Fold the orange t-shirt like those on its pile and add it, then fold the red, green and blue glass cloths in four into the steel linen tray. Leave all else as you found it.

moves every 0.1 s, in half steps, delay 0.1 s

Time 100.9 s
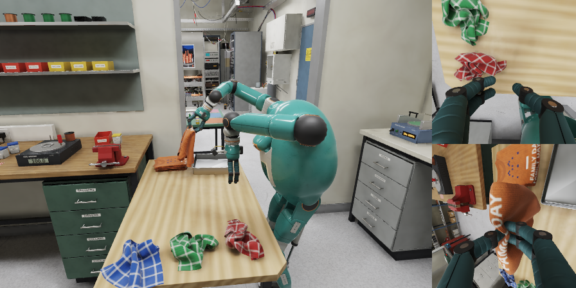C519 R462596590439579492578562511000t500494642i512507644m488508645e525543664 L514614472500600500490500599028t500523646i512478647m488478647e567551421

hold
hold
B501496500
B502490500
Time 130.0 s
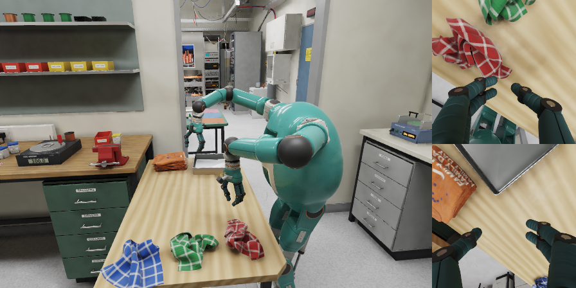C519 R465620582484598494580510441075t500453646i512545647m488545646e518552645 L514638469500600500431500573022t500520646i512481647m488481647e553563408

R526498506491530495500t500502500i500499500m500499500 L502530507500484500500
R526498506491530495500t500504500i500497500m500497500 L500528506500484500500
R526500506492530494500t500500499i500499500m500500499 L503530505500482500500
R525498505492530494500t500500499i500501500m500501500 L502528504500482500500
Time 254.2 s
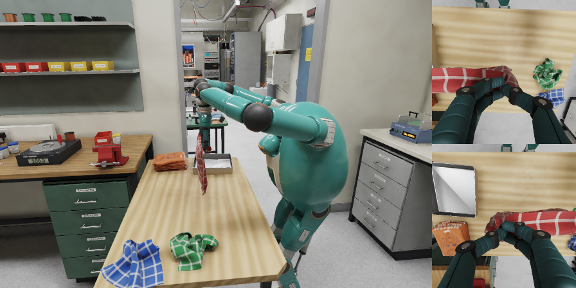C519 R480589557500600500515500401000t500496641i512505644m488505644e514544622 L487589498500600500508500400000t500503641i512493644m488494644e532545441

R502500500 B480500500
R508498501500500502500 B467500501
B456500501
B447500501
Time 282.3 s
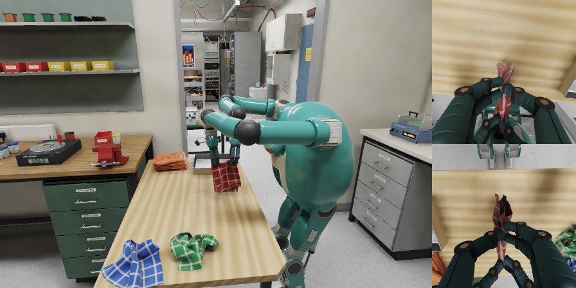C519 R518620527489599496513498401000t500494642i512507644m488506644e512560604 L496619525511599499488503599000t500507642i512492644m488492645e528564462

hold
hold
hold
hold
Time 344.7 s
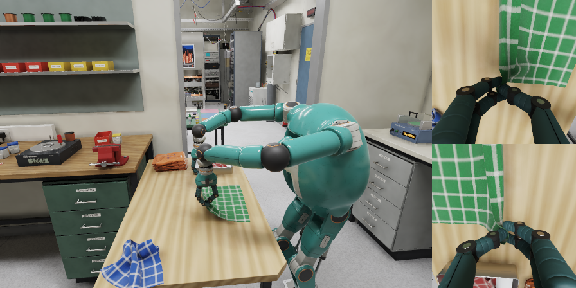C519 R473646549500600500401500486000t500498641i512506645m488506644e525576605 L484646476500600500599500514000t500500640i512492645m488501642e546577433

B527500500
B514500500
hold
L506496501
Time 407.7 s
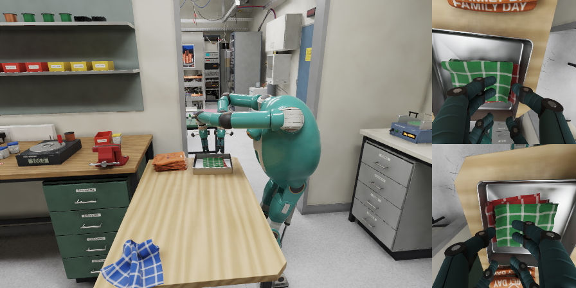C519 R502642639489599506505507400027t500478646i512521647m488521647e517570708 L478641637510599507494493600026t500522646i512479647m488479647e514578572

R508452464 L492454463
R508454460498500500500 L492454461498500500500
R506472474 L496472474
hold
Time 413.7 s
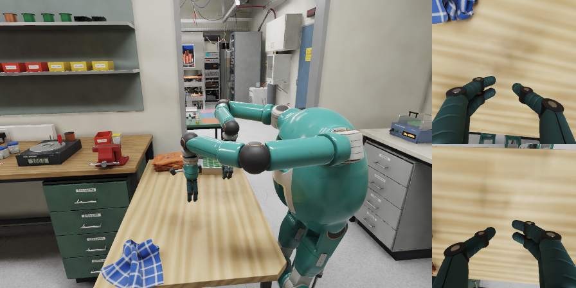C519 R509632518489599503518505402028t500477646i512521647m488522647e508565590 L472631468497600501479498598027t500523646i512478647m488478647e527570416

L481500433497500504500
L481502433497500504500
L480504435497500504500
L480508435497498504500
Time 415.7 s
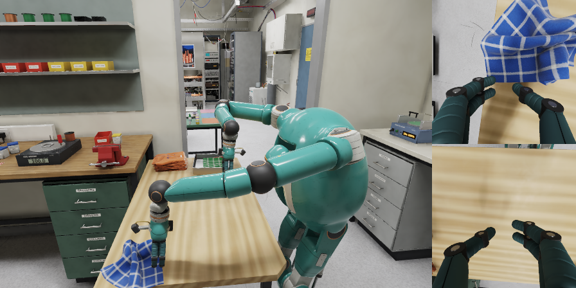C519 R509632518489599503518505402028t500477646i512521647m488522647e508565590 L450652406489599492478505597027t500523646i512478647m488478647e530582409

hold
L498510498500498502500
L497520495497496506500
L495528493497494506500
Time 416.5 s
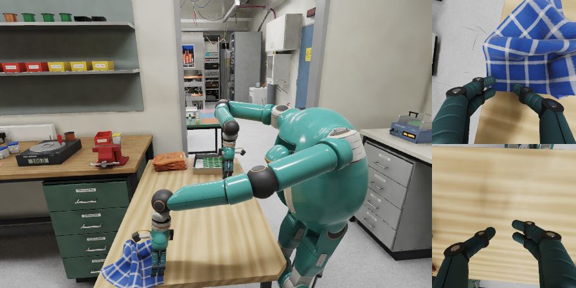C519 R509632518489599503518505402028t500477646i512521647m488522647e508565590 L448659403483598489471506596027t500523646i512478647m488478647e531586408

L498514500
L500514502
L500516500
L500516500
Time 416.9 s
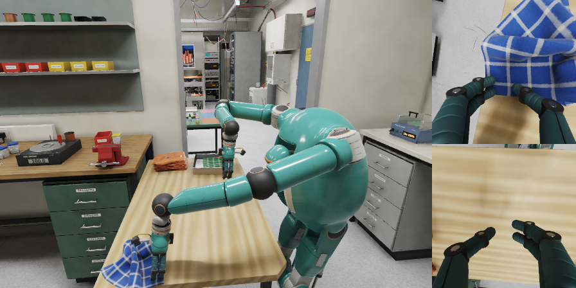C519 R509632518489599503518505402028t500477646i512521647m488522647e508565590 L448662403483598488471506595027t500523646i512478647m488478647e531588410

L500514500
Lt500501500
hold
hold
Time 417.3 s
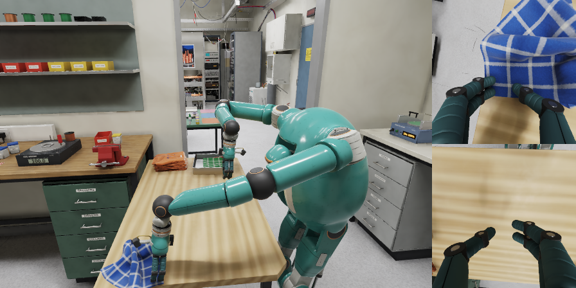C519 R509632518489599503518505402028t500477646i512521647m488522647e508565590 L448663403483598488471506595027t500522645i512478647m488478646e530589412

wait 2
L500508500i500501500
Lt500495499i500505499m500505499
Lt500488496i500510497m500509497
Lt500484494i500513495m500513496
Lt500489496i500509497m500509498
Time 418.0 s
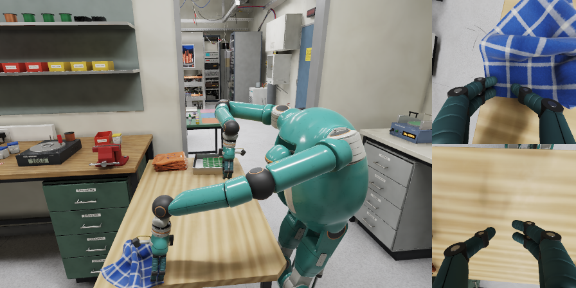C519 R509633518489599503518505402028t500477646i512521647m488522647e508565590 L448664403483598488471506595018t500518644i512483646m488481645e530589412

Lt500495499i500505499
Lt500498500i500501501m500505500
L500504502t500496499i500502500m500506499
Lt500493498i500503499m500508498
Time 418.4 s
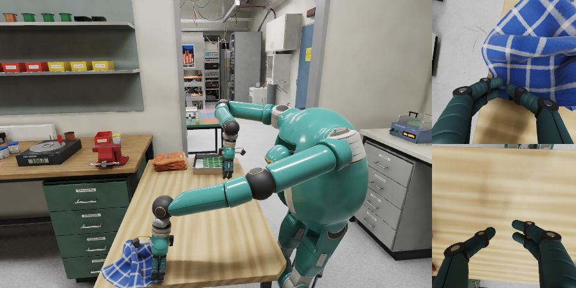C519 R509632518489599503518505402028t500477646i512521647m488522647e508565590 L448664403483598488471507595006t500511642i512491643m488485644e530589412

L499506504t500491496i500505498m500510497
Lt500487494i500508497m500515496
hold
Lt500486494i500507498m500518494
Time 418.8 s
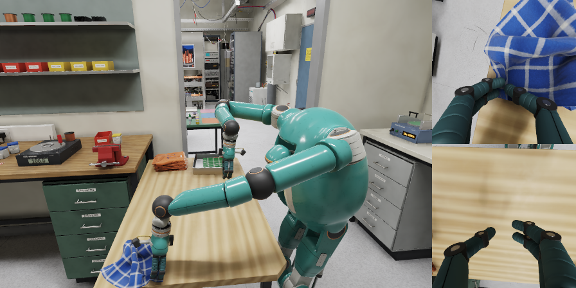C519 R509632518489599503518505402028t500477646i512521647m488522647e508565590 L448664403483598488471507595001t500508641i512495642m488485645e530589412

Lt500487493i500510496m500514494
Lt500485492i500512495m500515493
L502506502t500483490i500514493m500517492
Lt500482489i500514493m500517492
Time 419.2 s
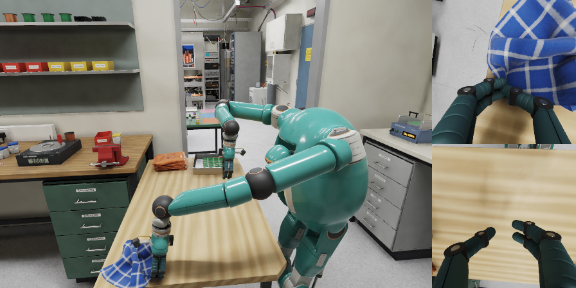C519 R509632518489599503518505402028t500477646i512521647m488522647e508565590 L448664404483598488471507595000t500503640i512497642m488494643e530589412

Li500515493
Lt500482489m500517492
hold
Lt500481488i500515492m500518491
hold
L501496504i500516492
L505482507502500498500t500480488
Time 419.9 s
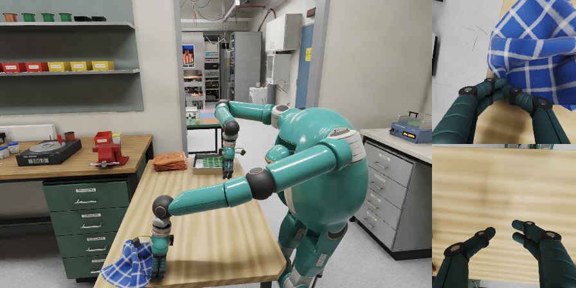C519 R509632518489599503518505402028t500477646i512521647m488522647e508565590 L448664404483598488471507595000t500503641i512497643m488495644e530589412

L504466509502500498500
L506456511503500496500t500484491i500513493m500514493
L508452514503500496500t500489495i500509496m500510496
L508450514505500497500t500495498i500505498m500505498
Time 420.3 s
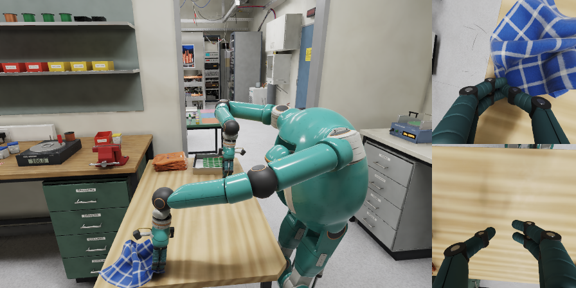C519 R509632518489599503518505402028t500477646i512521647m488522647e508564590 L449657406485598490471506596000t500502641i512497644m488496644e531585408

L508452514505500497500i500506498m500506498
L508456512503500494500t500494497
L506462511i500507497m500507497
L504472509t500493497
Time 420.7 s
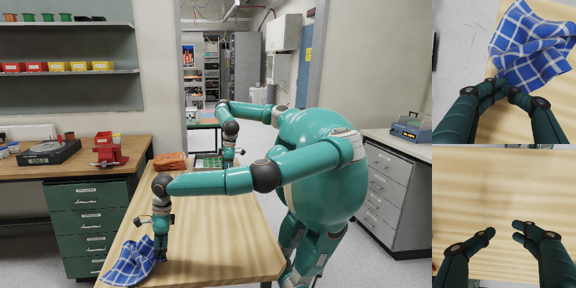C519 R509632518489599503518505402028t500477646i512521647m488522647e508565590 L451646409487599492471504596000t500502642i512497644m488496645e531579405

L503484505502500498500
Li500507497
hold
Lt500493496
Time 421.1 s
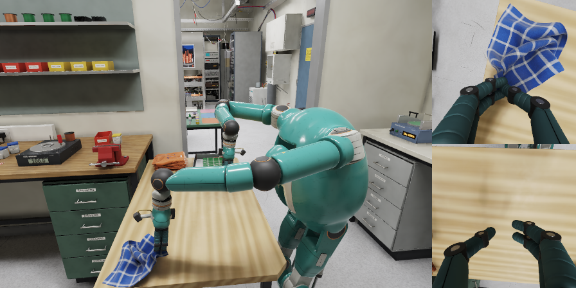C519 R509632518489599503518505402028t500477646i512521647m488522647e508565590 L451643410488599493471503596000t500502642i512498645m488496645e532577404

Lm500508497
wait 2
L500504498t500492496
hold
L500502500
Li500508497
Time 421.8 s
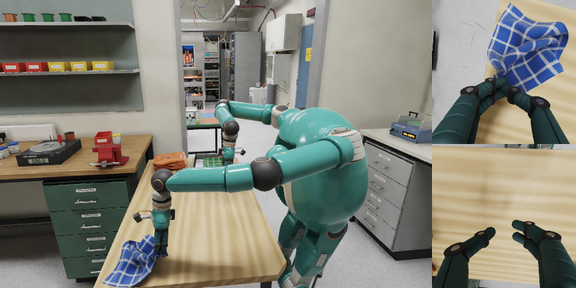C519 R509632518489599503518505402028t500477646i512521647m488522647e508565590 L451644409488599493471503596000t500502642i512497645m488496645e532577404

hold
R498500500498502498500i500501500 L504496509500498500500
R496498499497504495500 L514492523502494498500
R496498501495506493500t500499500m500501500 L520488532502490498500i500508496
R494498501493506493500 L522484535502488498500
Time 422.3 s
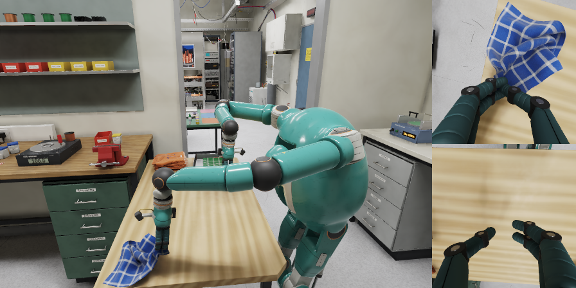C519 R508632518490600502517504402028t500477646i512522647m488522647e509565591 L452643412488599493469503595000t500502642i512498645m488496645e532577403

R492498500491508492500i500501500m500501500 L523482537505488497500m500508496
R491498502492510490500 L521482537505490497500
R491498502492510488500t500499500m500501500 L520482534505490497500
R492496500490510488500 L520480534505490497500
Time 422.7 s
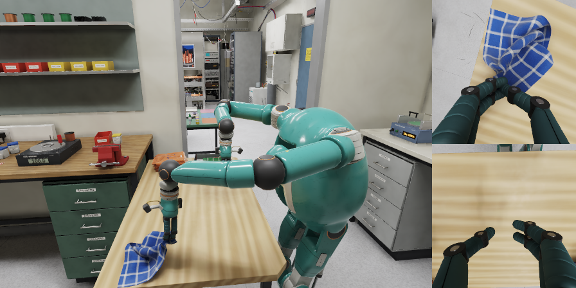C519 R507632518497600497511498401030t500476646i512523647m488523647e510565594 L457640420490599495462501592000t500502642i512498645m488496645e533574400

R490496500490510488500i500501500m500501500 L520478534505490497500
R490498500488512487500 L520476534505490497500
R489498502488512487500t500499500m500501500 L518478532505488497500
R489496502489512486500 L518476532504488499500
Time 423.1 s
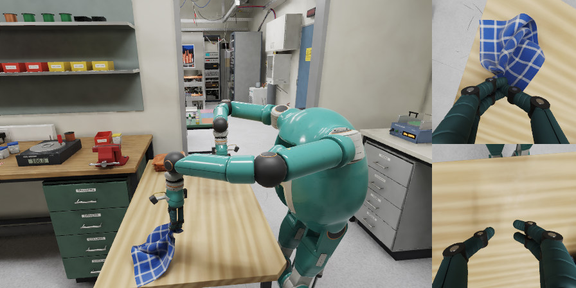C519 R505631518505599490503490401032t500475646i512524647m488524647e512566598 L462635427492600497455499589000t500502642i512498645m488497645e534572399

R487496502487512485500i500501500m500501500 L518474532502488498500m500508496
R487496502487514485500 L518474532503488496500
R487496502487514483500t500499500m500501500 L518472534501486496500
R487496502487516483500 L518470534501484496500
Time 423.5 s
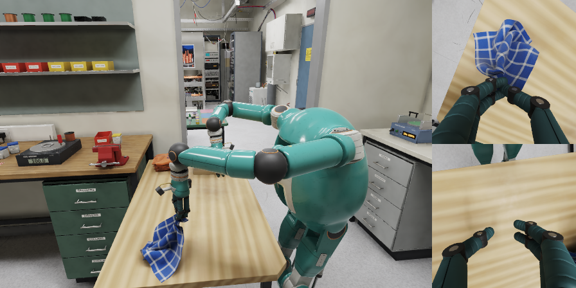C519 R503630518515597480492481402033t500474646i512524647m488525647e515568602 L465630434494600499446497584000t500502642i512498645m488497645e534569399

R487496502487516483500i500501500m500501500 L518466534501484496500
R487496502485516483500 L518466532501486496500
R485496501485514483500t500499500m500501500 L516464534500486498500
R485498503485516483500 L516462532500484498500
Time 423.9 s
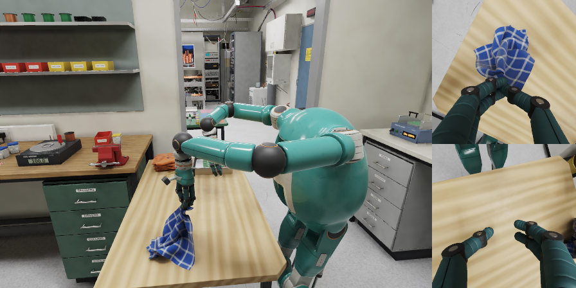C519 R501629518524592468477473406035t500474646i512525647m488526647e517570605 L469623441496600499437499578000t500501642i512498645m488497645e533565401

R485496501485516483500i500501500m500501500 L516462532502484498500t500490495i500510495m500507497
R487496502483516480500 L517460530503484496500t500487493i500513494m500510495
R487496502483516480500t500499500i500501500 L515460527501486496500t500484491i500515492m500512494
R485496503483518480500 L513460525501486496500t500482488i500518490m500515491
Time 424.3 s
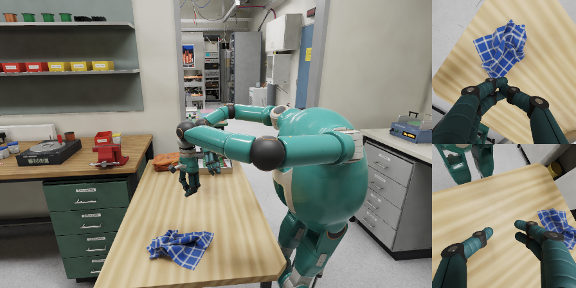C519 R498628518531584455463467413036t500473646i512526647m488526647e519573608 L473614448497600499429499570000t500500642i512498645m488500644e533561403

R485496501485518483500i500501500m500501500 L511460525500484498500t500479486i500520489m500517490
R492498500490510488500 L507474516500490498500t500479485i500520488m500518490
Lt500484489i500515491m500512493
R500502500 Lt500490493i500510495m500507496
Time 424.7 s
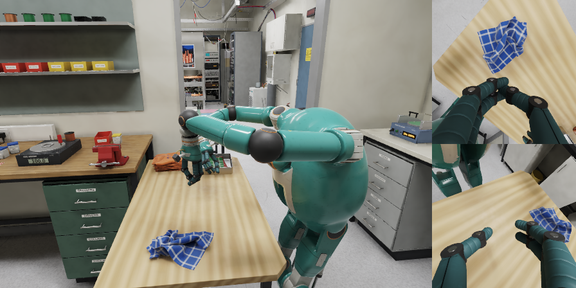C519 R495627519535574443449464422038t500472646i512527647m488527647e521576610 L475607453499600500422500563000t500499641i512500645m488501644e532557406

Lt500496497i500505498m500503499
R500500498t500496500i500504500m500504500 L501502496500502500500t500498498i500503499m500501500
R500504488504498503500t500495500i500505500m500505500 L501512482500514500500t500502500i500499500m500497501
R499508475509496508500m500503500 L500524467500526500500t500509502i500493501m500491502
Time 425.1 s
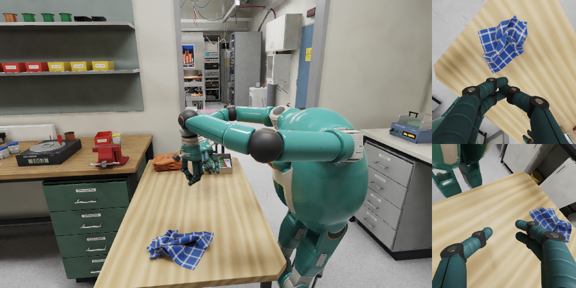C519 R495627519535574443449464422039t500472646i512527647m488527647e521576610 L475607453500600500422500563000t500500642i512499645m488500645e532557405

R500512467510496510500 L500532459500532500500t500514503i500488502m500487503
R500510469511496508500t500501500i500500499 L502532460500532500500t500514503m500487503
R499510471511496508500t500501500 L503532464498532500500t500510502i500491501m500491501
R499512473511496508500t500502499i500498499m500498499 L501530465498532500500t500506501i500494500m500494500
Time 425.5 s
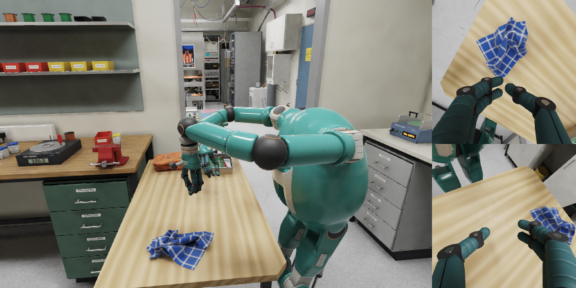C519 R495629513533579449453467418047t500467646i512531647m488531647e517576605 L476613445500600500437500578006t500512644i512489647m488489647e534560400

R499512471510496510500t500501500i500499500m500499500 L500532467500532500500i500497500m500497500
R500512469510496510500t500501500m500499500 L500532467500532500500t500503500i500497500m500497500
R500510469509496508500t500504499i500497500m500497500 L500532467500532500500
R501510472509496508500t500501500i500499500m500499500 L500534469500532500500t500502500i500497499m500497499
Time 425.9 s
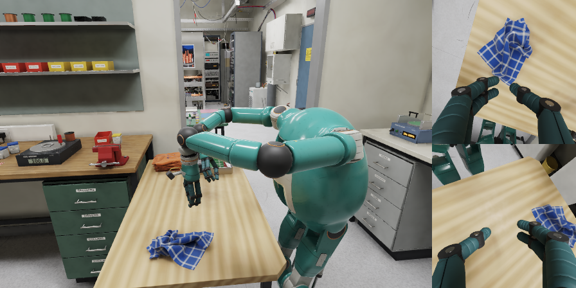C519 R495632508529585455458470415044t500469645i512530646m488530647e513576598 L476619439500600499455501589017t500518645i512484647m488484647e536564396

R501512474511496508500t500504499i500497499m500497499 L501534472500530500500i500498500m500498500
R501512472511496508500t500500501i500499500m500499500 L501534474498530500500t500503501i500497500m500497500
R499510471511496508500 L501536476498532500500t500502501i500498500m500498500
R499510471508496510500t500499500 L500538478500532500500
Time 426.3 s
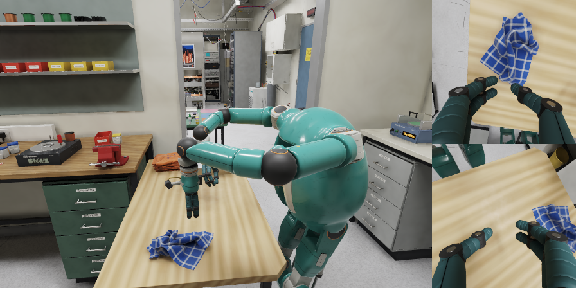C519 R495634502525589462462473411039t500472645i512528646m488528646e509576591 L476626432500600499477501597022t500520645i512481647m488481647e538568392

R499510471508498510500i500499500e485490462 L500536478500526500500
R502512470511496508500t500501500i500500501 L500538478500522500500i500499500m500499500
R500510469511496508500t500505499i500498499m500497499 L500542478500522500500
R499512471511496508500t500500501i500499500m500499500 L500546478500520500500t500501500i500499500m500499500
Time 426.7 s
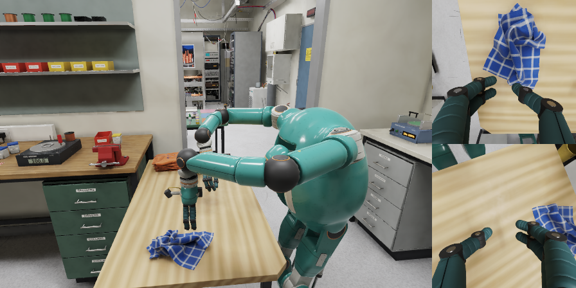C519 R495637495520594471467478408039t500471645i512528647m488528647e505574583 L476635427500600498500502600025t500522646i512479647m488479647e540571391

R499512471508496510500t500504499i500496499m500496499 L500546480500520502500
R501512472508496510500t500500501i500498500m500499500 L500544480500520502500i500499500m500499500
R501512472511496508500t500504499i500498500m500498500 L501544482500522500500
R499512471511496508500t500500501i500501501m500501501 L501544484500522500500t500501500i500499500
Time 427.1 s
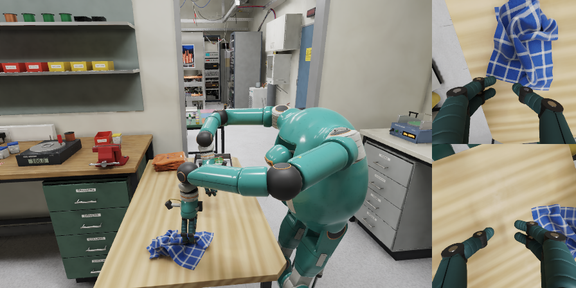C519 R495640489514596478471483406033t500475645i512525646m488525646e503574574 L476645422500600498516502599027t500523646i512479647m488478647e541576389

R500510469511496508500t500503499i500498500m500498500 L500542488498520500500
R501512472509496508500t500501500i500500501m500501500 L498538489498520502500i500499500m500499500
R499510471508496510500t500499500i500499500m500498500 L500534492500522502500
R501512472510496510500t500499500m500500501 L501532494500518500500
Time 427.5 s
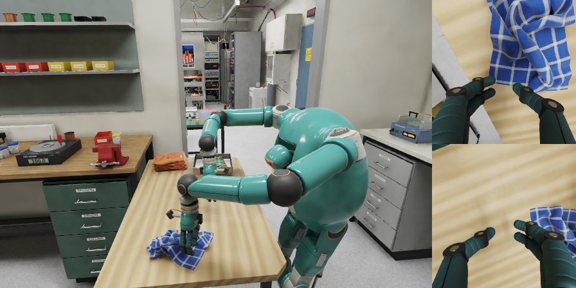C519 R495642483509599486475488404031t500477645i512524647m488525646e501574564 L476653419499600497531503595029t500524646i512478647m488478647e542581389

R502512470511496508500t500503499i500497499m500497500 L500526498500510500500
R501512472509496508500t500501500i500498500 L500522500500504500500
R499510471509496508500t500504499i500497499m500497499 L500522500
R501510474509496508500t500499500i500500501m500499500 L500520502
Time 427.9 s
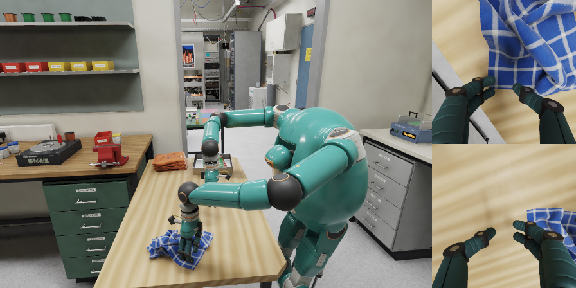C519 R495645477503600493478494403028t500478645i512523646m488523647e501574554 L476659418499600498540503592029t500524646i512477647m488477647e542584389

R501506484505498505500 L500518500
Rt500498501 L500516500
Ri500499500 L500514500
L500510502
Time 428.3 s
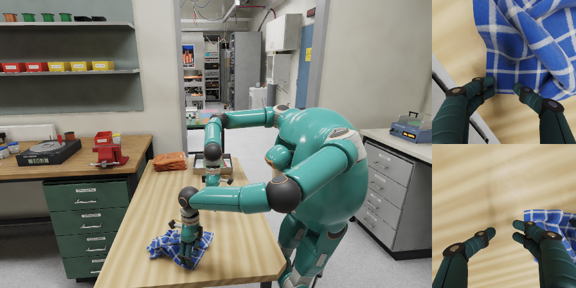C519 R495646473500600497480497402028t500477645i512523647m488522646e501574548 L476663418499600498540503592029t500524646i512477647m488477647e542586390

L502508500
Lt500501500
hold
Lt500502500
hold
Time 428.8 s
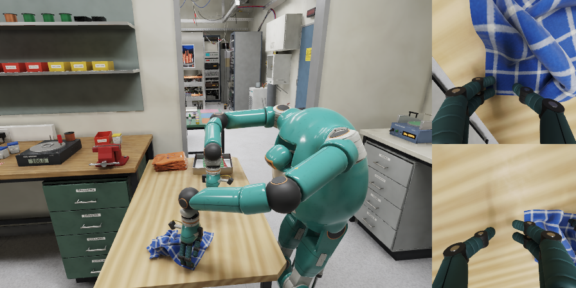C519 R495646473500600497480497402029t500476645i512522647m488522646e501574548 L476664418499600498540502592029t500523645i512477647m488477647e542586390

hold
Li500501500m500501500
Lt500495499i500505499m500505499
Lt500489497i500509497m500509497
Lt500485495i500512496m500512496
L500506500t500486495i500512496m500512496
Lt500492497i500508498m500508498
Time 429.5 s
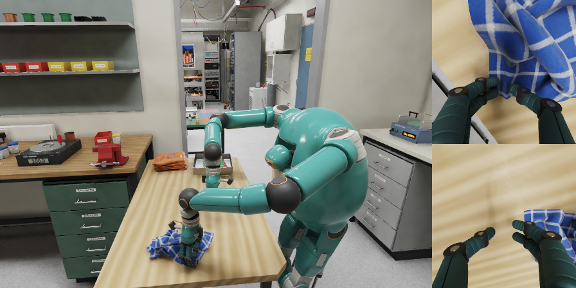C519 R495646473500600497480497402029t500476645i512522647m488522646e501574548 L476665418499600498540503592011t500514642i512485644m488485644e542586390

L500500502t500498501i500503501m500503501
Lt500502502i500500501m500500501
Lt500502502i500499501m500499501
L502502502t500502502i500499501m500499501
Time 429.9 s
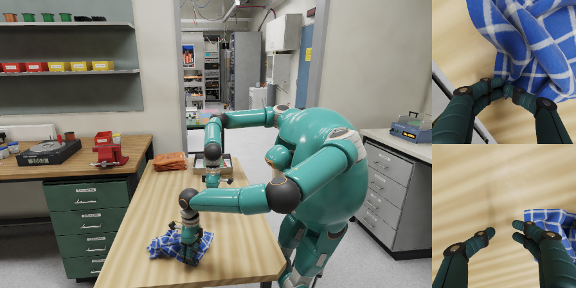C519 R495646473499600497480497402029t500476645i512522647m488522646e501573548 L476665418499600497540503592001t500509641i512491644m488491644e542586390

hold
Lt500502501i500499501
L500504500t500502501i500499501m500499501
Lt500496499i500504500m500504500
Lt500488495i500509497m500509497
Lt500484492i500513495m500513495
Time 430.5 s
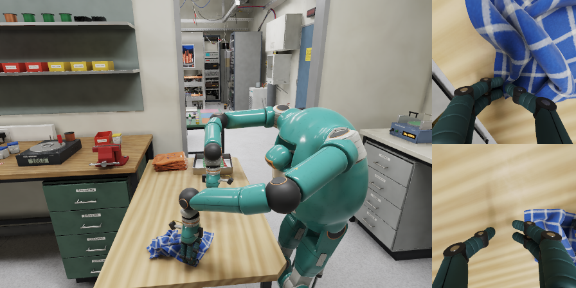C519 R495646473500600497480497402029t500476645i512522647m488522646e501574548 L476665419499600497540503592000t500509643i512492644m488492644e542586390

Lt500486494i500511496m500511496
L502506500t500479488i500517492m500517492
Lt500477486i500518491m500518491
Lt500477485i500519490m500519490
Lt500477485
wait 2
L501500494
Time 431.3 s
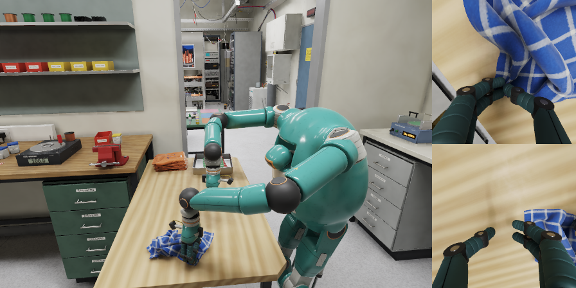C519 R495646473500600497480497402029t500476645i512522647m488522646e501574548 L476665419499600498540503592000t500507642i512494644m488494644e542586390

L500494488500498500500
L500486480500496500500
L500478478502496500500
L501474476502496498500
